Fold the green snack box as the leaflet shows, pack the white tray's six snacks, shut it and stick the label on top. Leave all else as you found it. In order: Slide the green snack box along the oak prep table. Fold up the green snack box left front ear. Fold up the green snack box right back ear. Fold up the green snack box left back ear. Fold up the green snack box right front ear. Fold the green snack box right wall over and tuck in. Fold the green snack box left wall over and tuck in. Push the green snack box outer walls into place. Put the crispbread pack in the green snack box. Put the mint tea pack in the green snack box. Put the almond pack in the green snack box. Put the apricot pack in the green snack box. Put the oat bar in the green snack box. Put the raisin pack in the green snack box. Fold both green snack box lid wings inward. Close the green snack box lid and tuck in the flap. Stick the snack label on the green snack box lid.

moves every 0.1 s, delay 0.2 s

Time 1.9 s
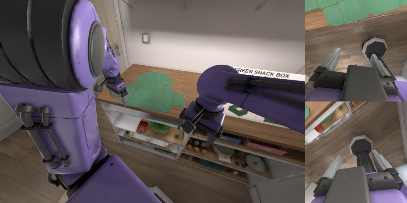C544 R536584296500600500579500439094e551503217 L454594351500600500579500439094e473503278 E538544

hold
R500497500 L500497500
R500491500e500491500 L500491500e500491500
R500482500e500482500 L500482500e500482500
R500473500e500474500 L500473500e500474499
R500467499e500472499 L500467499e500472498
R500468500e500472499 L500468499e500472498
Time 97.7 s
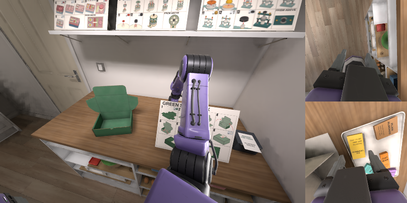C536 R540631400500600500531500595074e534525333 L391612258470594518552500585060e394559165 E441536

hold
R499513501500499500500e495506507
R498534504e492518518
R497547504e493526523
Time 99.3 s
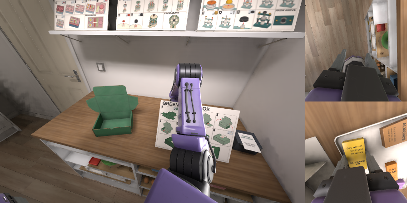C536 R539647401500600500529500596057e532534341 L391612258471594518552500585060e394559165 E441536

R497465500
R487447500500503500500
R473440499500508500500
R459442499500513500500
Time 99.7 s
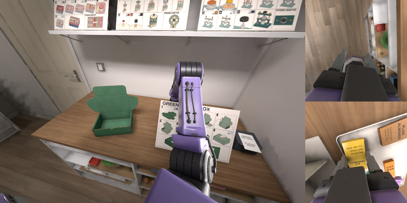C536 R539641401500600500530500596057e532532339 L391612258470594518552500585060e394559165 E441536

R449446499499515500500
R445450500499516500500
R444451499499516500500
R443453497500517500500
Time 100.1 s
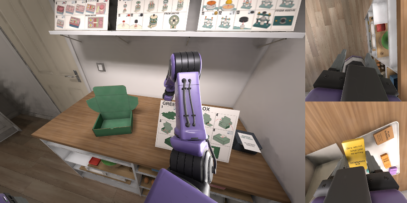C536 R526623401500600501542499591057e525523332 L391612258470594518552500585060e394559166 E441536

R441455493500518500500
R440466483500519501500
R440482472500519501500
R444500460499519501500e465491468
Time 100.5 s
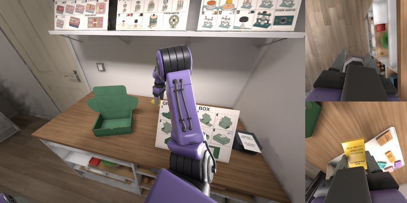C536 R508607400501600501559499581057e514518324 L391612258470594518552500585060e394559166 E441536

R449513453499518500500
R451521450499517500500
R450524452500517500500
R445524460500517501500
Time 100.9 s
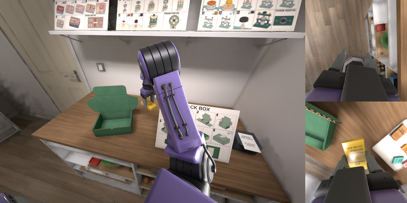C536 R490607388500600500575499567057e503515314 L391612258470594518552500585060e394559166 E441536

R439521471500517501500
R433517483500517501500
R429515493499517500500
R427513500500517500500e464530503
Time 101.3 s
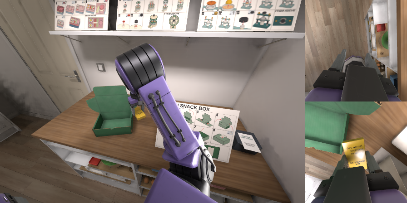C536 R469615375500600501587499549057e489518305 L391612258470594518552500585060e394559166 E441536

R426512503500516501500e465533507
R426511504500516501500e468536508
R426510504500516501500
R426511504500516501500
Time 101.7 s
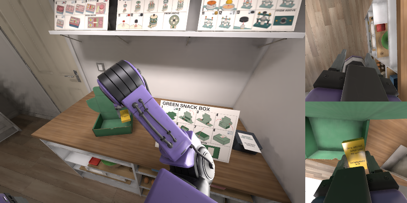C536 R449619375501600500594499534057e481525306 L391612258470594518552500585060e394559165 E441536

R426511505501516501500
R439509504501513501500
R462505502501508501500
hold
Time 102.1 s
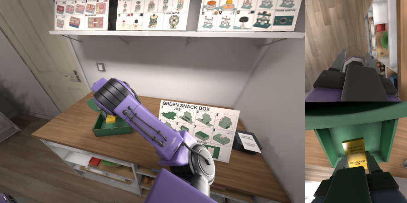C536 R424622376501600499599499516057e471538311 L391612258470594518552500585060e394559166 E441536

R496499501
hold
hold
R498520503
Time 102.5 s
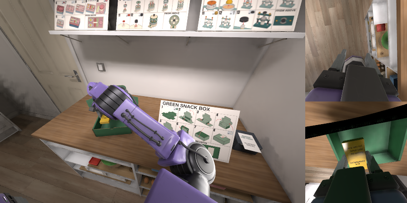C536 R418623376500600500599500511057e469545314 L391612258471594518552500585060e394559166 E441536

R497539504
R497556504
R497558504
R498550502
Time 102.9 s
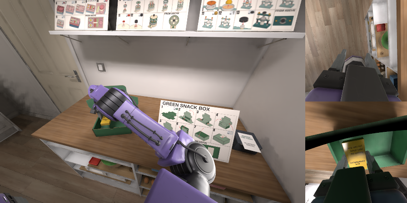C536 R417630377500600500599500511057e468548315 L391612258471594518552500585060e394559166 E441536

R499537501
R500521500
hold
R500503500
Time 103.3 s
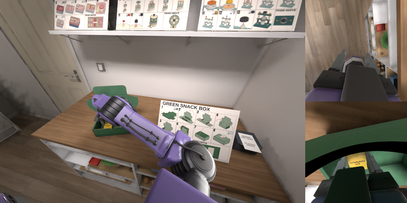C536 R416646377500600500599500511057e466558318 L391612258471594518552500585060e394559165 E441536

hold
hold
hold
R500500500500500500514
R500500500500500500513
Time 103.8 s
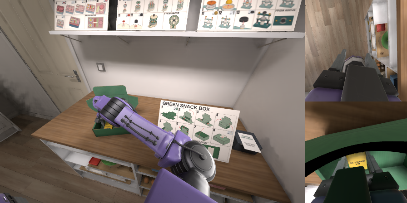C536 R416647378500600500599500511057e466560318 L391612258471594518552500585060e394559166 E441536

hold
hold
R500487500
R500465500e502481494
R505446501e506467489
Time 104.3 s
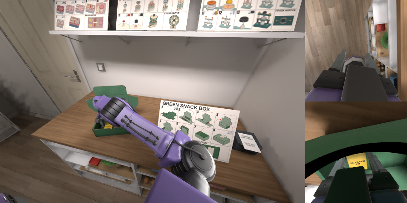C536 R416647378500600500599500511070e466560318 L391612258471594518552500585060e394559166 E441536

R515436501500499500500e509458487
R531441502500497500500
R547453504500496500500
R560466506500494499500
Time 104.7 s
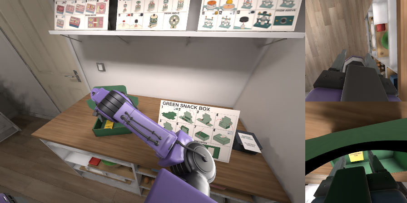C536 R420629378500600500599500512070e469547315 L391612258471594518552500585060e394559166 E441536

R567474507499494499500
R570478508499493499513
R571479508499493499500e527466494
R571479507500493499500e527469494
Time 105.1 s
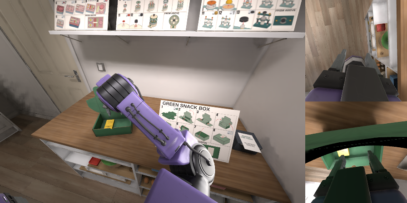C536 R437619380500600500598500518070e474535312 L391612258471594518552500585060e394559166 E441536

R571479507500494499500e528472495
R571479506500494499500e530474497
R571479507499494499500e531476498
R571480507499493500500e532479500
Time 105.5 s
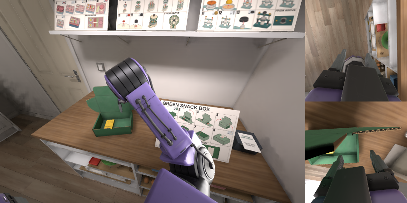C536 R463611383500600501597500526083e486522309 L391612258471594518552500585060e394559166 E441536

R572481508499493500500
R572484508500493499500
R572487510500493499500
R572492511500493499500
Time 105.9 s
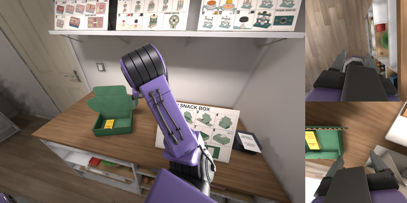C536 R482606385499600500595501532083e494517309 L391612258471594518552500585060e394559165 E441536

R572497514500493499500
R573502515499494499500
R572506516500494499500e530502520
R571509516500494499500e522506522
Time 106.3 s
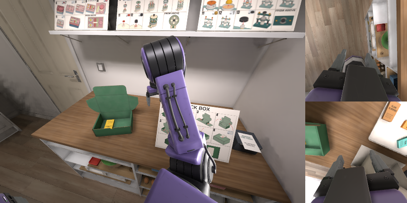C536 R509603390500600500591500540083e508513314 L391612258471594518552500585060e394559166 E441536

R570513515500493499500e521509523
R569519513500494499500e518513526
R568525512500494500500e519516528
R567530510500494500500
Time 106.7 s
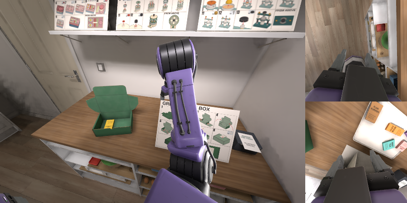C536 R529606394500600500589500546083e514514319 L391612258471594518552500585060e394559165 E441536

R565533510501493499500
R564536509501493499500e526524529
R563536509501493499500e527527529
R564536509501494499500e531530528
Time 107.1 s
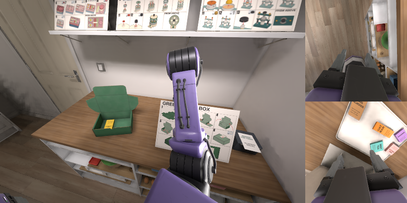C536 R550616398499600499585501552083e522520328 L391612258471594518552500585060e394559165 E441536

R563536509501494499500e533533526
R553531507501495499500e525531522
R534520504e514521514
R516508502e505510507
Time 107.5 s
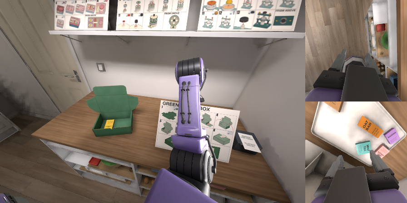C536 R570628401500600500581501558083e532529337 L391612258471594518552500585060e394559165 E441536

Re500503503
hold
R500500500500500500500
hold
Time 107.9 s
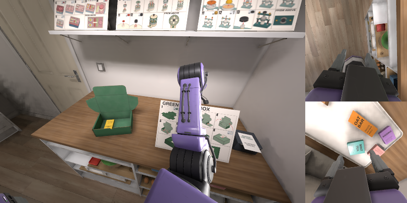C536 R576631401500600500580500560083e536534341 L391612258471594518552500585060e394559165 E441536

hold
R500523500
R500543500
R501554499
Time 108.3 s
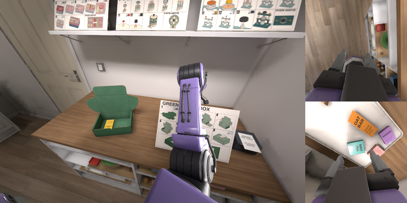C536 R576631401500600500580500560083e535534341 L391612258470594518552500585060e394559165 E441536

R501547500
R501530500
hold
hold
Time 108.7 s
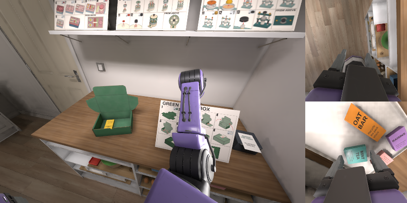C536 R577647401500600499580500560083e538541344 L391612258470594518552500585060e394559165 E441536

hold
hold
R500500501500500500478
hold
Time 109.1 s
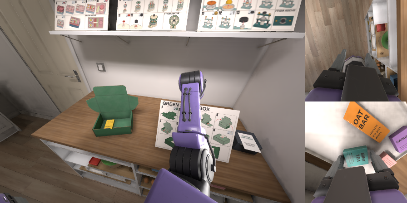C536 R577649401500600500580500560083e539543346 L391612258471594518552500585060e394559166 E441536

hold
hold
R498488500
R496468500500500500496
R485454501500501500500
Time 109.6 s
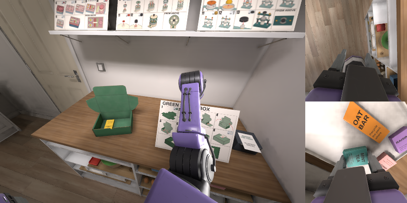C536 R577649401500600500580500560064e539543346 L391612258471594518552500585060e394559166 E441536

R468453502500503500500
R450462503500505500500
R439471505500506500500e460480489
R435477506499507500500e458485489
